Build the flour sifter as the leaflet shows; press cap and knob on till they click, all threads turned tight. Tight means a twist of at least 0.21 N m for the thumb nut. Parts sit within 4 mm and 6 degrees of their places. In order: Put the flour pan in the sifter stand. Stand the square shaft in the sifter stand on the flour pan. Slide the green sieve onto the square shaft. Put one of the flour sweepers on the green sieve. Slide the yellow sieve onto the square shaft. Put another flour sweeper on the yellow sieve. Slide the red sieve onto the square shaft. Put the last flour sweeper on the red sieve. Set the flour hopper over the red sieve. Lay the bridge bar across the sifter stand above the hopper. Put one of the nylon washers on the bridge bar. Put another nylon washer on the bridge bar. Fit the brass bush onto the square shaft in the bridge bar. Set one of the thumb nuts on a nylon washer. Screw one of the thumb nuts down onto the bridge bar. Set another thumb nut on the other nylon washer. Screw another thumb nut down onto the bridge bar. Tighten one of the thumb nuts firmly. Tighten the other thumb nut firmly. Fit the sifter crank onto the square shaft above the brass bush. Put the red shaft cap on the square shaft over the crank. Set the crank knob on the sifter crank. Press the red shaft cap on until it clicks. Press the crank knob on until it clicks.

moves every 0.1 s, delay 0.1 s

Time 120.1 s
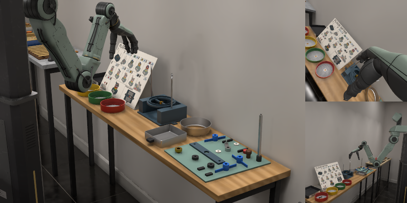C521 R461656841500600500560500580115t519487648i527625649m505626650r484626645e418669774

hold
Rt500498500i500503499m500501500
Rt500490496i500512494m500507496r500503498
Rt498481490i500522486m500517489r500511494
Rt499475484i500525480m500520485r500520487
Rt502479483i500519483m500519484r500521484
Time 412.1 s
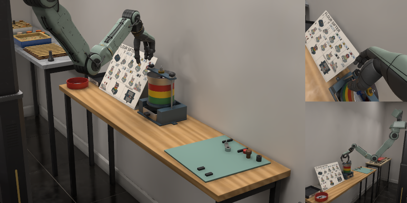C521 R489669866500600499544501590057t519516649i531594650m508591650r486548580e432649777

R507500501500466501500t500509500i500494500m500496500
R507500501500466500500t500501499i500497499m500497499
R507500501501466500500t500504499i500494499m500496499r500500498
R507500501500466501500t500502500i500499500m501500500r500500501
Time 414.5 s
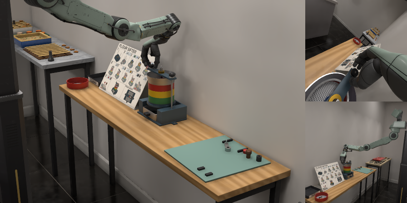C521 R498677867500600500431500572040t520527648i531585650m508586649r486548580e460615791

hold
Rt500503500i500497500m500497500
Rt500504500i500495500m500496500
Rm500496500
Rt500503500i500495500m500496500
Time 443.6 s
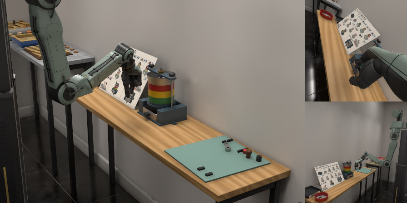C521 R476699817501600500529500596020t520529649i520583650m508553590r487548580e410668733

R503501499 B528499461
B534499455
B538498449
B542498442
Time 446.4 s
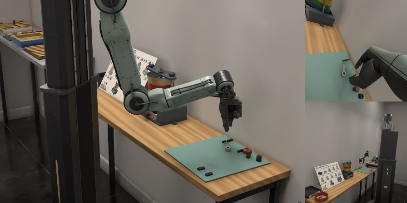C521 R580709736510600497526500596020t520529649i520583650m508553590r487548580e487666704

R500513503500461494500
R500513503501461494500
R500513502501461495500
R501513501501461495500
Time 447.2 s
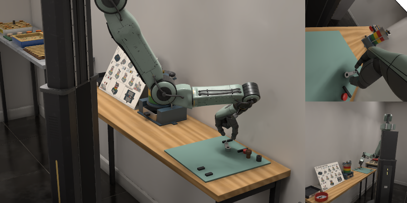C521 R580721739516596522421500561020t520529649i520583650m508553590r487548580e514655707

R503518504503474498500
R501517504502483499500
R500510502500492499500
hold
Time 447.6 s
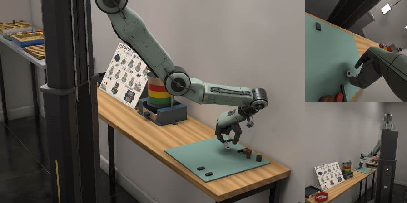C521 R581727741511595529407500536020t520529649i520583650m508553590r487548580e523649710

hold
R500499500500500500500
hold
hold
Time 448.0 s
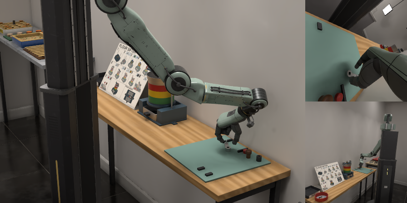C521 R581727741511595529407500536020t520529649i520583650m508553590r487548580e523649710

hold
R500509500
R500518499
R500518499
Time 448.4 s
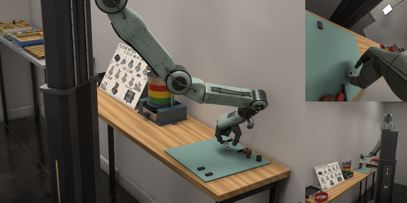C521 R581731741511595529407500536020t520529649i520583650m508553590r487548580e525647710

R500513500
R500507500
hold
hold
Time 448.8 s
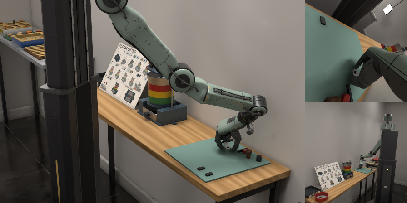C521 R581735741511595529407500536020t520529649i520583650m508553590r487548580e526646710

Rt500502500i500499500
Rt500506500i500496500
hold
Ri501496500
Rt500504500i501496500
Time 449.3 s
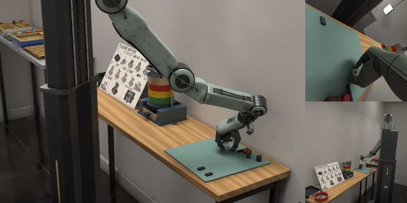C521 R581735741511595529407500536014t520534649i520580650m508553590r487548580e526646710

Ri500496500
Rt500501500i500496500
Rt501508498i501492498m500500499r500500499
Rt502518494i503482494m500499496r500500496
Rt502527490i504475490
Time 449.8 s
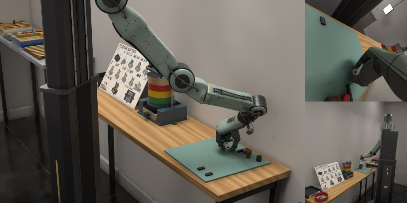C521 R581735741511595529407500536010t520536649i521577650m508553589r487548579e526646710

Rm500500496r500500496
Rt502527491i504475491m500500496r500500497
Rm500500496r500500497
Rm500500496r500501497
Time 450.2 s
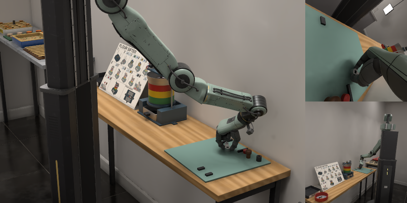C521 R581735741511595529407500536008t520538648i521576650m508552584r487548574e526646710

Rm500500496r500501497
R500497500
R498487502i505474490m500500496r500501497
R496477506500501500500
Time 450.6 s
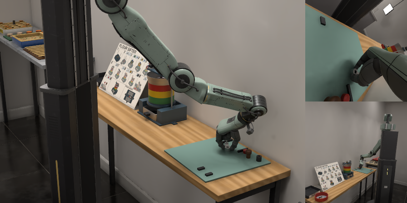C521 R581732741511595528407500536007t520538648i521577650m508552579r486549570e525647710

R492474513500505500500
R487475519501509500500t503525491m500502498r500501498
R484476523501511500500
R483476527500514500500
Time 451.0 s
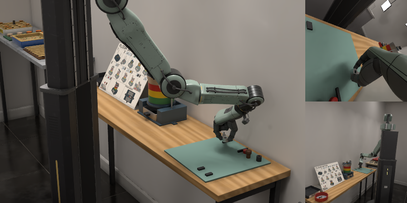C521 R577723747514595527411501545008t519538648i523576650m508554576r486551568e513655711

R482476530500518501500
R482476531501521501500
R481475533501524500500
R480474536501527500500
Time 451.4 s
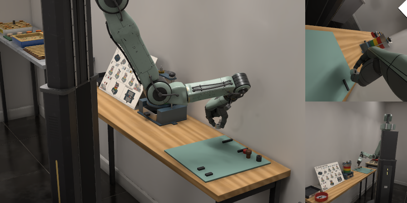C521 R570712760521595521427501568008t519538648i523576650m508555575r486551567e498662712

R480473538502529500500
R481474537502529500500
R483477535501528500500
R484478534501528500500t505525491r500501500
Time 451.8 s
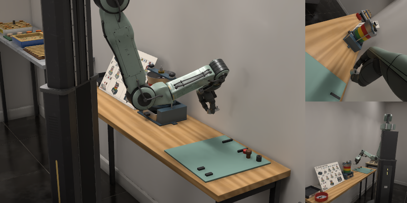C521 R562700776528595511463501593008t519538648i523576650m508555575r486551567e483666713

R485479532501528499500
R486481531501527499500
R486481531501526499500
R487481531501526500500
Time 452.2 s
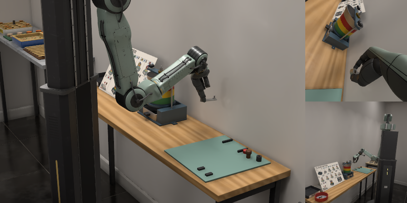C521 R556692789531595498504501600008t521538648i523576650m508555575r486552567e476667714

R487482531501526500500
R487482530501525500500
R485482531500526500500
R484481533500528500500
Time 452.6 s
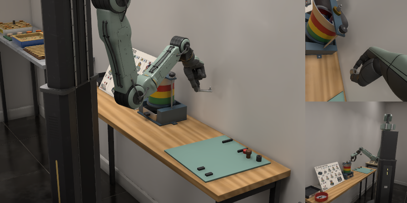C521 R550684802527595487542501591008t521538648i523576650m508555575r486552567e477666723

R484480535500529499500
R482478538500530499500
R479477541500531500500
R476476542500531500500
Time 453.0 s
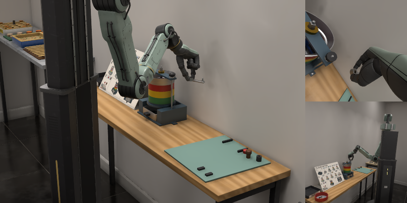C521 R542675818519595476577500563008t521538648i523576650m508555575r486552567e479659744

R473477541500529500500
R469478540500527500500
R462479540500525500500
R463483535501520499500
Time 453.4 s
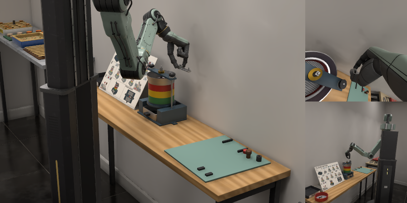C521 R529665836507595470597500524008t521538648i523576650m508555575r486552567e477644769

R478491519
R494498505500502500500
R502500498500500501500
hold
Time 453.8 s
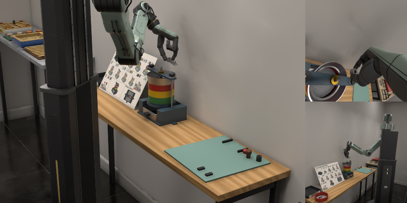C521 R520662843504595469599499511008t521538648i523576650m508555575r486552567e475639775

hold
hold
Rt505525491e500496498
R500500500e499492497
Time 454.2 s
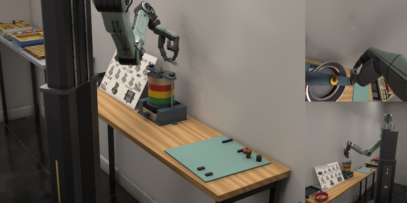C521 R521662843504595469599500511008t521538648i523576650m508555575r486552567e475638775

Re499489496
R500501499e499488495
Re499486495
Re499486495
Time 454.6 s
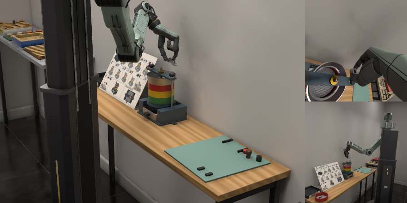C521 R521662843504595469599500512009t523538648i523576650m508555575r486552567e474633773

Re499486495
Re499486496
R500498500e499488497
Re500491498
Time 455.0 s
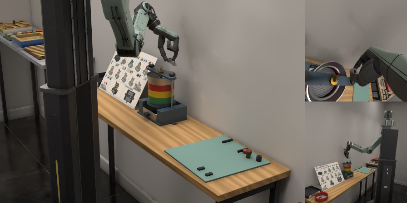C521 R521662843504595469599500512009t523538648i523576650m508555575r486552567e474627771

hold
Rt501525491
hold
hold
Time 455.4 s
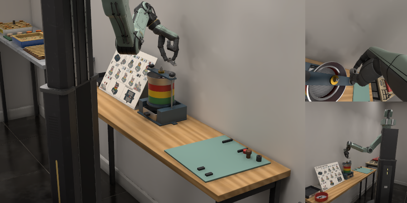C521 R521662843504595469599500511009t523538648i523576650m508555575r486552567e474626771

R493501502499500499500
R486503505498501498500
R482503507498501498500
R483503507498501498500
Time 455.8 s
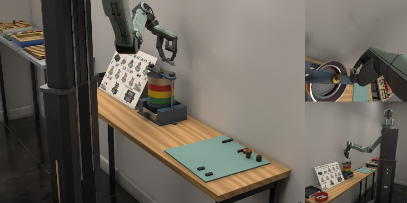C521 R517663845505595468599498511009t523538648i523576650m508555575r486552567e472625773

R484503506498501498500
R485504505498501499500
R491506503
R497508501
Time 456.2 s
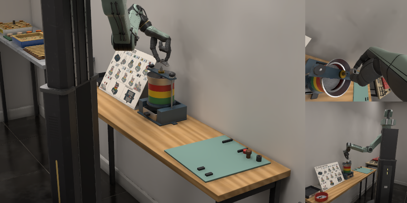C521 R510665847507593465599496509009t523538648i523576650m508555575r486552567e469622775

R500506499
hold
hold
hold
